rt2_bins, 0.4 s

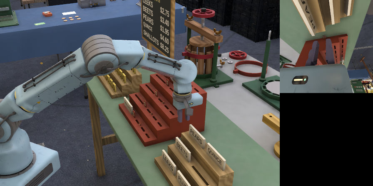R 474 -468 179, 0 0 -100, -76 65 0, 20. Base. Camera -555 -861 893, 77 42 -48, 47 -88 -3

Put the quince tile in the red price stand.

0 92 63 139 128 128 128 183 128 128 128
